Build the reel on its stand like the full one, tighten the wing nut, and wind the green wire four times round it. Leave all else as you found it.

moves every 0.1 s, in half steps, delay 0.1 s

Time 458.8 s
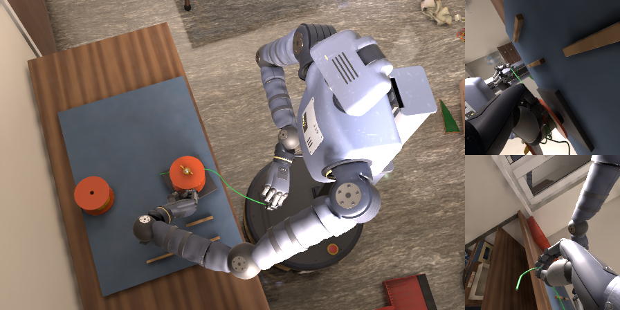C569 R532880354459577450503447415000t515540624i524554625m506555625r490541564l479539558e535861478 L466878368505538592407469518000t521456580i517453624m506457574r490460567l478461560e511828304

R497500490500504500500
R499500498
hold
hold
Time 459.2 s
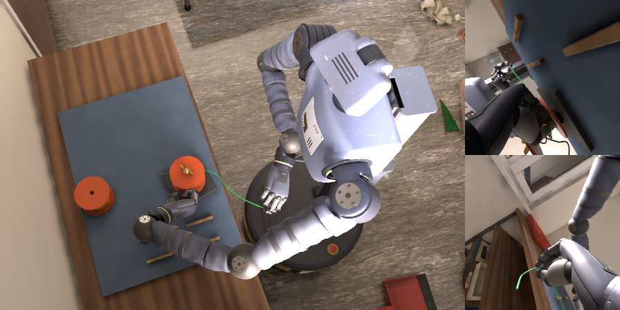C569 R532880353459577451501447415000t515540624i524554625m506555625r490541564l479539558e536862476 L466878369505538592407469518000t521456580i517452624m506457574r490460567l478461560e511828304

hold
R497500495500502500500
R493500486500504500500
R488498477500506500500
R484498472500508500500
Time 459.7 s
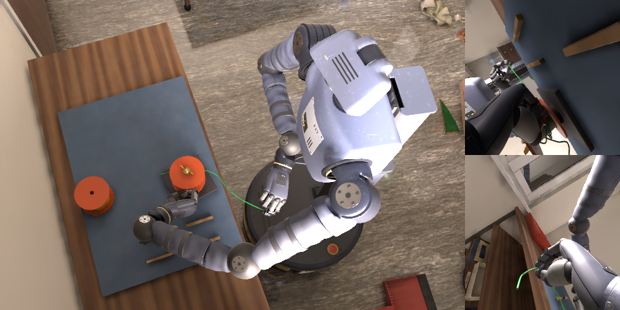C569 R530880350457577452499447415000t515540624i524554625m506555625r490541564l479539558e536863473 L466878369505538592407469518000t521456580i517452624m506457574r490460567l478461560e511828304

R483500470500510500500
R483500470500510500500 Li498494502
R487500478500508500500
R493500486500506500500
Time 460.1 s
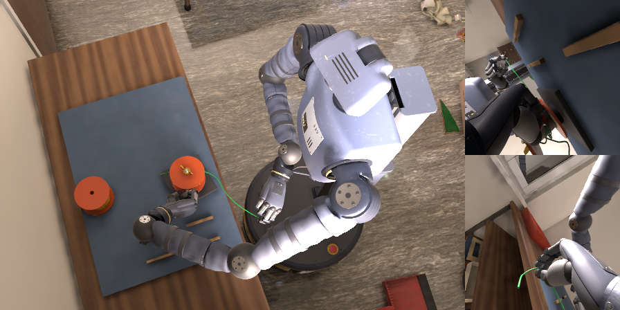C569 R526880344454577455493447416000t515540624i524554625m506555625r490541564l479539558e538866465 L466878368505538592407469518000t521456580i517452624m506457574r490460567l478461560e511828304

R500498504498500501500
R506498526498494501500 Li498493502
R513500545500488500500e478478551
R517500556500484500500
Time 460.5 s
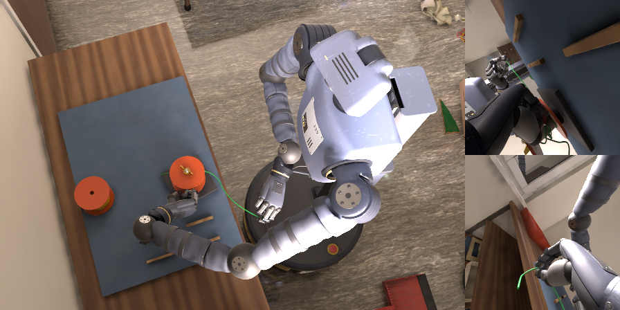C569 R527880348456577454496447416000t515540624i524554625m506555625r490541564l479539558e536864470 L466878368505538592407469518000t521456580i517451625m506457574r490460567l478461560e511828304

R517500561500482500500 Li499496501
R517500561500482500500
R514498560500482500500
R510500560500482500500
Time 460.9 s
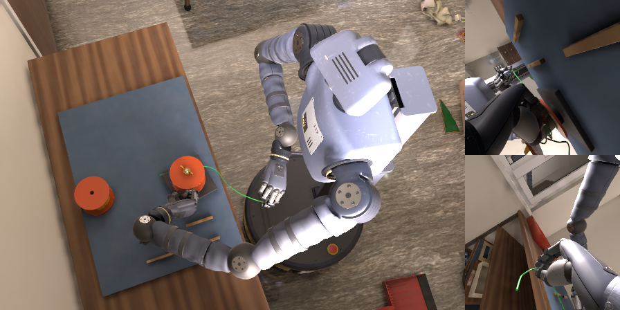C569 R531879361462577448508447416000t515540624i524554625m506555625r490541564l479539558e533855486 L466878368505538592407469518000t521456580i517451625m506457574r490460567l478461560e511828304

R505500560500482500500 Li499498501
R502500562500482500500
R498500563499482498500 Li499496501
R495502563500482500500 Li499497501
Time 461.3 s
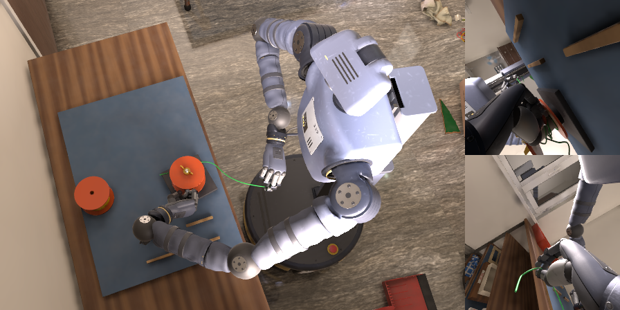C569 R532879375470577443519446418000t515540624i524554625m506555625r490541564l479539558e531843501 L466878368505538592407469518000t521456580i517452625m506457574r490460567l478461560e511828304

R493500562500480500500
R490500561500480500500
R487500560500478500500
R485502559501476502500 Li499496501
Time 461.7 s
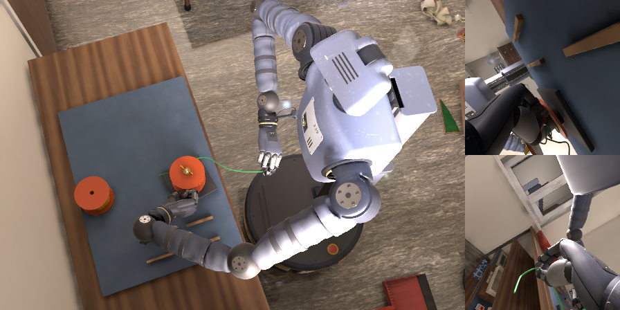C569 R530879388479577439532447422000t515540624i524554625m506555625r490541564l479539558e529828511 L466878368505538592407469518000t521456580i517452625m506457574r490460567l478461560e511828304

R480502559501476502500
R476502559501474502500
R472500556502472504500
R473500554502472504500e492464511
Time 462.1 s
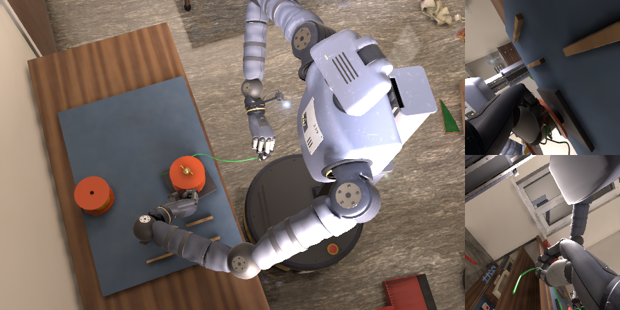C569 R526879401489577437548448429000t515540624i524554625m506555625r490541564l479539558e525816516 L466878369505538592407469518000t521456580i517453624m506457574r490460567l478461560e511828304

R479502544503478501500 Li499495501
R484502530503484501500
R490500516
Li499494501
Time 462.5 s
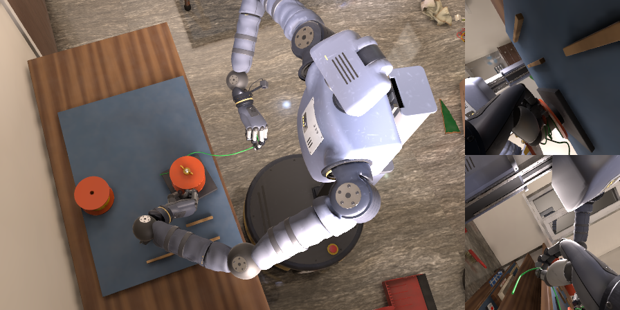C569 R522880408497577437557450435000t515540624i524554625m506555625r490541564l479539558e525812517 L466878369505538592407469518000t521456580i517453624m506457574r490460567l478461560e511829303

Li499493501
hold
hold
Li498492502
hold
R502498499
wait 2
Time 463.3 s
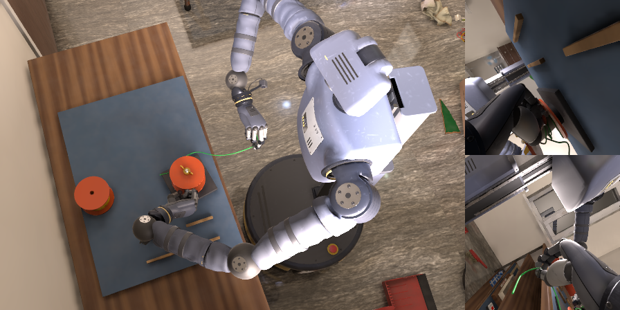C569 R522879408497577437557450435000t515540624i524554625m506555625r490541564l479539558e525812517 L466878369505538592407469518000t521456580i517452624m506457574r490460567l478461560e511829303

hold
R501500506498496501500
R501500515499492503500 Li498492502
R501500524501490502500
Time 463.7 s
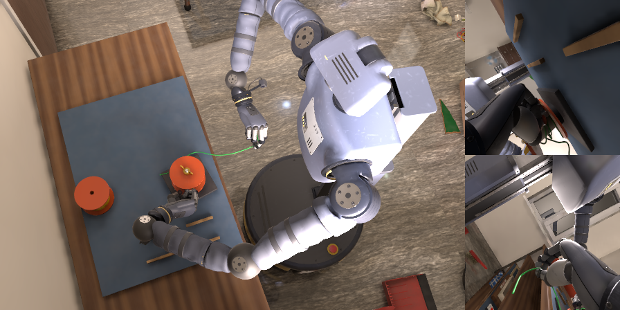C569 R523879409498577436560450437000t515540624i524554625m506555625r490541564l479539558e525811517 L466878369505538592407469518000t521456580i517452625m506457574r490460567l478461560e511829303

R501500529501488502500
R502502530501486502500
R501500529501486502500
R501500524501488502500
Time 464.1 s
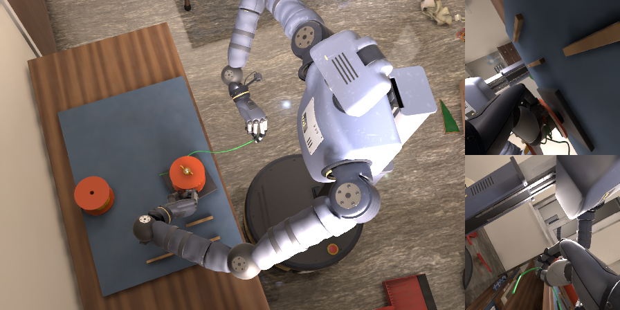C569 R523879416503578437566451443000t515540624i524554625m506555625r490541564l479539558e526809518 L466878369505538592407469518000t521456580i517452625m506457574r490460567l478461560e511829303

R502500517501492502500
R502500508 Li498493502
hold
hold
Rt500498500i500501500m500501500l500500501 Li499494502
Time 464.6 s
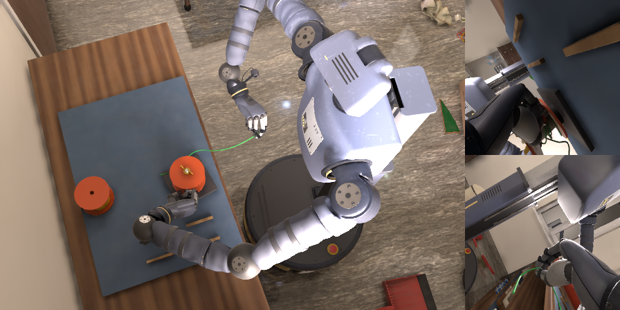C569 R523879418505578437568452445000t515540624i524554625m506555625r490541564l479539558e526808519 L466878368505538592407469518000t521456580i517451625m506457574r490460567l478461560e511829303

Rt500491501i500508501m500508501r500499501
R501500502t500484500i500516501m500515500 Li499495501
Rt500483500i500516500m500516500r500500501 Li499494502
Rr500500501 Li498493502
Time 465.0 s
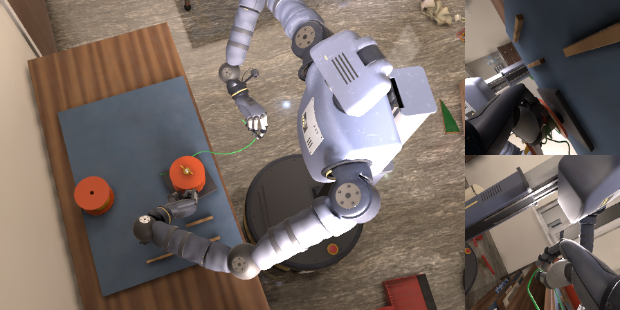C569 R523879418505578437568452445020t515530625i524565626m506565626r490540565l478539559e526808519 L466878368505538592407469518000t521456580i517451625m506457574r490460567l478461560e511829303

Ri500505500 Li498491502
Ri500502500 Li499493502
Li499496501
Li499498500
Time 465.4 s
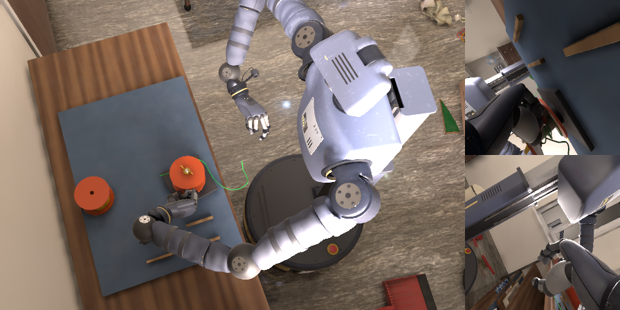C569 R523879418505578437568452445037t515521625i524572626m506573626r490540566l478539559e526808519 L466878368505538592407469518000t521456580i517450625m506457574r490460567l478461560e511829303

hold
Li499498500
L500502504i499496501
hold
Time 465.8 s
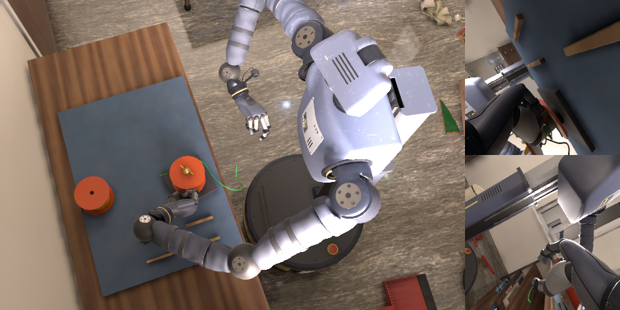C569 R523879418505578437568452445037t515521625i524572625m506573626r490540566l478539559e526808519 L466878369506538592407469518000t521456580i517452625m506457574r490460567l478461560e511829303

hold
R499498503
R498494505
R499486507
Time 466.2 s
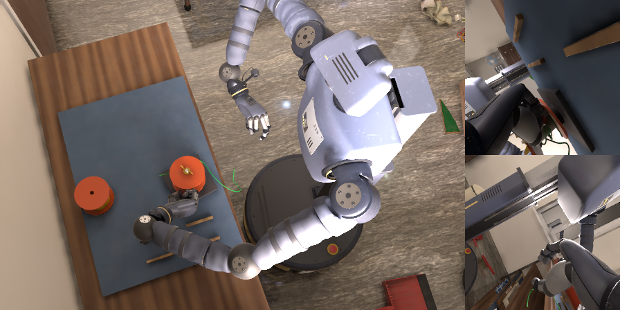C569 R523879418505578437568452445037t515521625i524572625m506573626r490540566l478539559e527808519 L466878369506538592407469518000t521456580i517451625m506457574r490460567l478461560e511829303

R500480509
R499480512
R498480514
R498478514
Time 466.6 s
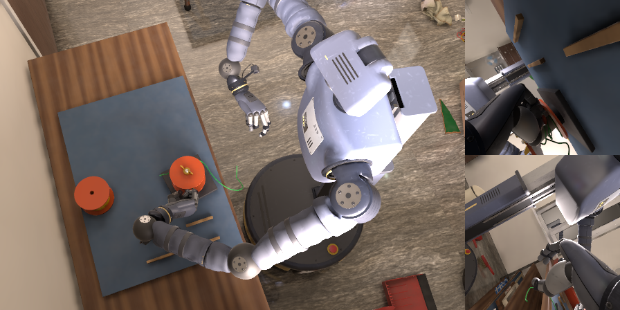C569 R523875420505578437568452445037t515521625i524572625m506573626r490540566l478539559e529804521 L466878369506538592407469518000t521456580i517451625m506457574r490460567l478461560e511829303

R497478513
R498480510
R500486509
R501492506 Li499497501
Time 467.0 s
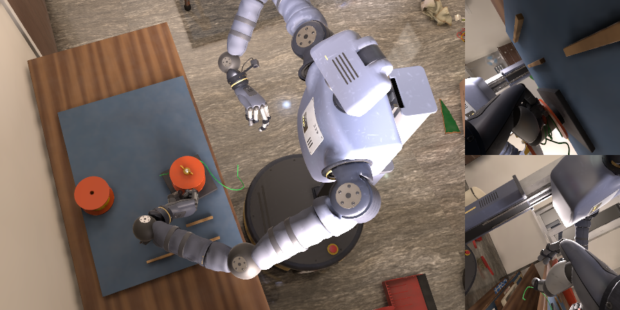C569 R523870423504578437568452445037t515521625i524572625m506573626r490540566l478539559e532801522 L466878369506538592407469518000t521456580i517451625m506457574r490460567l478461560e511829303

R499496503
hold
Li499498501
hold
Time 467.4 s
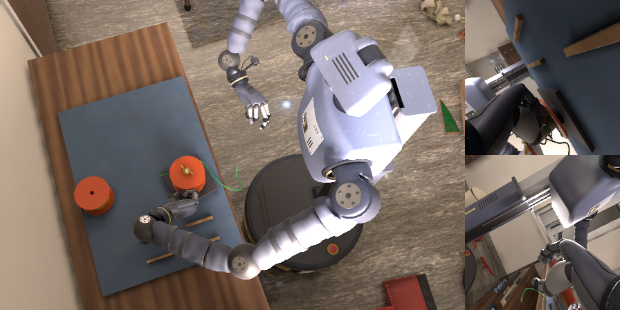C569 R523870423505578437568452445037t515521625i524572625m506573626r490540566l478539559e533801523 L466878368506538592407469518000t521456580i517451625m506457574r490460567l478461560e511829303

Li500499500
Li499498501
R499502503 Li499497501
Li499496501
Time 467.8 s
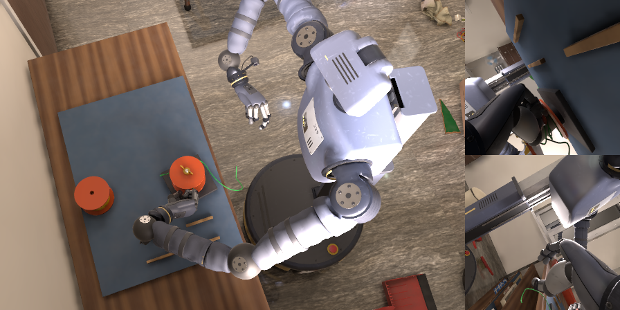C569 R523870423505578437568452445037t515521625i524572625m506573626r490540566l478539559e533801523 L466878368506538592407469518000t521456580i517450625m506457574r490460567l478461560e511829303

R499500503 Li499498501
Li500501500
hold
hold
Li500501500
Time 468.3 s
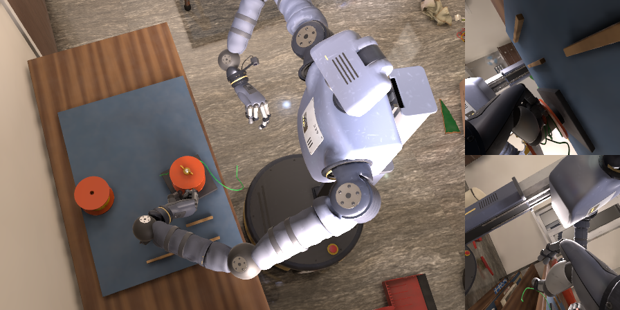C569 R523870423505578437568452445037t515521625i524572625m506573626r490540566l478539559e533801523 L466878369506538592407469518000t521456580i517451625m506457574r490460567l478461560e511829303

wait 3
Li500501500
hold
Li500502499
hold
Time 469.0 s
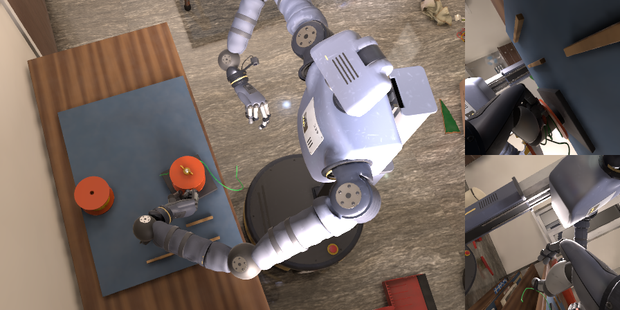C569 R523870424505578437568452445037t515521625i524572625m506573626r490540566l478539559e533801523 L466878369506538592407469518000t521456580i517452625m506457574r490460567l478461560e511829303

L498500501i500501500
L497498499
L497496495
L498494492
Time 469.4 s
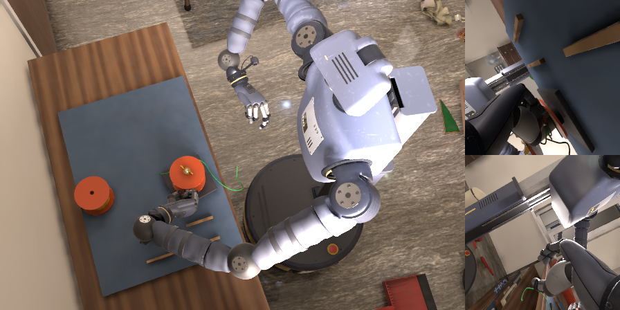C569 R523870424505578437568452445037t515521625i524572625m506573626r490540566l478539559e533801523 L466878368506538592407469518000t521456580i517454624m506457574r490460567l478461560e511829303

L498494487i500498501
L498496483
L499498480
L501496479
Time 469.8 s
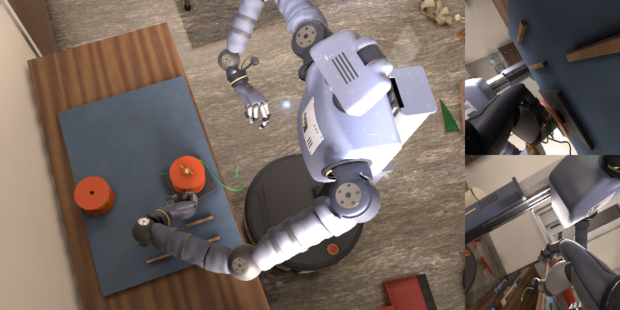C569 R523870424505578437568452445037t515521625i524572625m506573626r490540566l478539559e533801523 L465877365506538592407469518000t521456580i517452625m506457574r490460567l478461560e511828302

L500496478
L500494473
L500492469
L500490464
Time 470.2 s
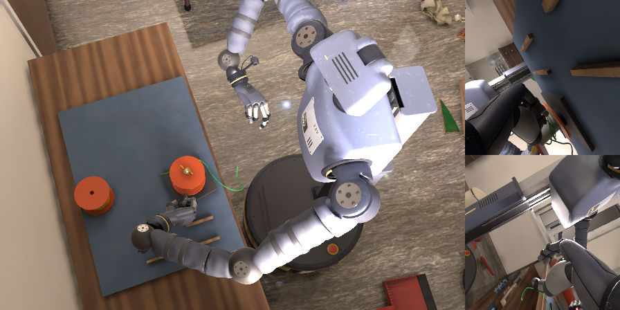C569 R523870424505578437568452445037t515521625i524572625m506573626r490540566l478539559e533801523 L465876360505538592407469518000t521456580i517452625m506457574r490460567l478461560e512827299

L501488462
L502488468
L501490475
L500494487
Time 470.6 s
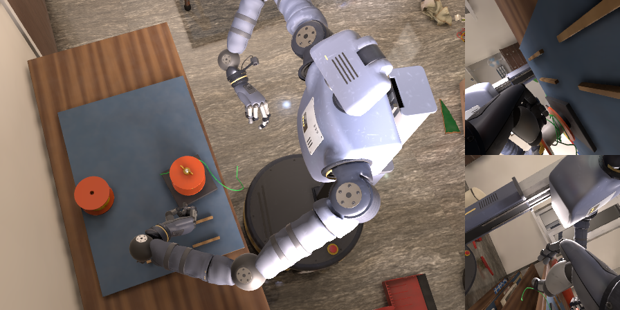C569 R523870424505578437568452445037t515521625i524572625m506573626r490540566l478539559e533801523 L466874352505538592407469518000t521456580i517452625m506457574r490460567l478461560e513825295

hold
hold
L503486492496496496500
L507468483491490491500
